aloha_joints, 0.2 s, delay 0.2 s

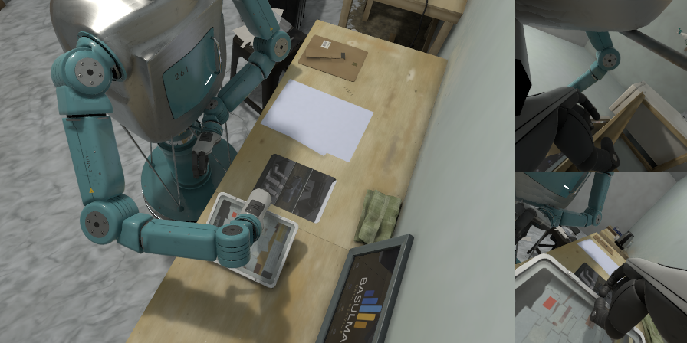R joints 47 38 -33 87 99 -85 -71, 479 -177 73, -4 26 -97, -13 96 26, 0, tips 18 40 106, 18 58 108, 6 45 63. L joints 35 17 -102 100 98 37 -74, 262 -167 -4, 37 -70 -61, -28 54 -79, 21, tips 17 -22 107, 17 -72 107, 6 -43 75. Torso joints 235. Camera 683 -482 942, -27 40 -88, 83 56 -1
[0.615, 0.294, -1.782, 1.753, 1.704, 0.644, -1.284, 0.22, 0.017, -0.022, 0.107, 0.017, -0.072, 0.107, 0.006, -0.043, 0.075, 0.824, 0.672, -0.573, 1.519, 1.728, -1.482, -1.240, 0.00, 0.018, 0.040, 0.106, 0.018, 0.058, 0.108, 0.006, 0.045, 0.063, 0.235]

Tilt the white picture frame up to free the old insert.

[0.615, 0.294, -1.782, 1.753, 1.704, 0.644, -1.284, 0.22, 0.016, -0.022, 0.106, 0.017, -0.072, 0.108, 0.006, -0.043, 0.075, 0.846, 0.653, -0.663, 1.581, 1.567, -1.453, -1.144, 0.00, 0.019, 0.047, 0.102, 0.020, 0.051, 0.104, 0.006, 0.045, 0.063, 0.235]
